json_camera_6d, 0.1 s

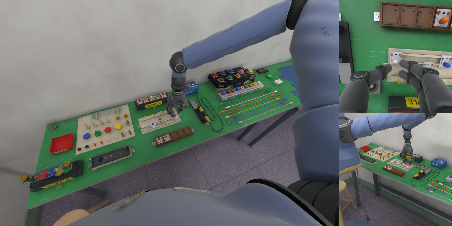R 44 -7 844, 0 61 79, -93 28 -22, 16, tips 0 -20 177, 15 19 178, -15 18 178. Base. Head -5 52. Camera 730, 0 -61 -79
{"arm": {"position": [0.044, -0.007, 0.844], "rotation": [0.359, 0.741, -0.567, -0.933, 0.284, -0.220], "gripper": 0.016, "thumb": [0.000, -0.020, 0.177], "index": [0.015, 0.019, 0.178], "middle": [-0.015, 0.018, 0.178]}, "base": [0.000, 0.000, 0.000], "head": [-0.083, 0.909]}

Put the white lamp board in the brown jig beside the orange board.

{"arm": {"position": [0.044, -0.005, 0.847], "rotation": [0.359, 0.740, -0.569, -0.933, 0.286, -0.217], "gripper": 0.016, "thumb": [0.000, -0.020, 0.177], "index": [0.015, 0.019, 0.178], "middle": [-0.015, 0.019, 0.178]}, "base": [0.000, 0.000, 0.000], "head": [-0.084, 0.909]}
